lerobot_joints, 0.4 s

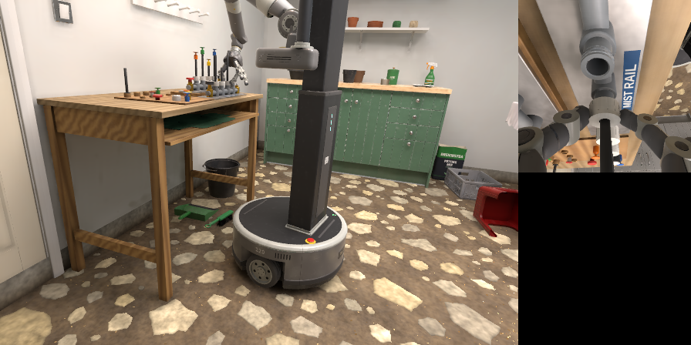R joints -9 53 -50 104 31 95 77, 514 -121 927, -8 49 -87, -100 -8 5, 31, tips 0 -28 175, 30 108 169, 0 26 178, -30 110 169. Torso joints 803. Base. Camera -606 1357 999, 48 -81 -32, -85 -52 5
{"j1.pos": -9.0, "j2.pos": 52.9, "j3.pos": -49.9, "j4.pos": 103.9, "j5.pos": 31.0, "j6.pos": 95.1, "j7.pos": 77.4, "grip.pos": 20, "thumb_x.pos": 0.0, "thumb_y.pos": -28.5, "thumb_z.pos": 175.3, "index_x.pos": 30.3, "index_y.pos": 108.2, "index_z.pos": 169.0, "middle_x.pos": 0.0, "middle_y.pos": 26.0, "middle_z.pos": 177.6, "ring_x.pos": -30.3, "ring_y.pos": 109.7, "ring_z.pos": 168.6, "t1.pos": 802.6, "forward.pos": 0.0, "left.pos": 0.0, "turn_left.pos": 0.0}

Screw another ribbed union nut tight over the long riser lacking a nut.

{"j1.pos": -16.5, "j2.pos": 52.1, "j3.pos": -59.5, "j4.pos": 119.7, "j5.pos": 54.0, "j6.pos": 90.1, "j7.pos": 95.1, "grip.pos": 11, "thumb_x.pos": 0.0, "thumb_y.pos": -14.5, "thumb_z.pos": 171.3, "index_x.pos": 30.3, "index_y.pos": 95.8, "index_z.pos": 175.9, "middle_x.pos": 0.0, "middle_y.pos": 4.1, "middle_z.pos": 169.7, "ring_x.pos": -30.3, "ring_y.pos": 97.9, "ring_z.pos": 175.4, "t1.pos": 801.5, "forward.pos": 0.2, "left.pos": 0.0, "turn_left.pos": 0.0}
